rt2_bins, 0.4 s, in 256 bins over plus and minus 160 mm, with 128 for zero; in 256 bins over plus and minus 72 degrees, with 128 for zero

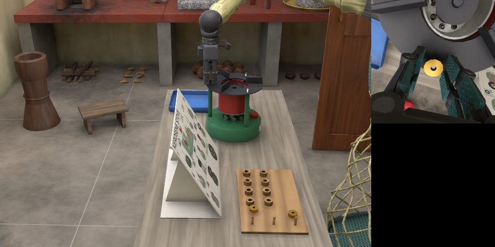R 754 -265 241, 0 0 -100, 16 99 0, 36. Camera 1159 1412 943, -16 -87 -47, -98 19 -2

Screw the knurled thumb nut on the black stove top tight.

0 128 129 128 128 128 208 173
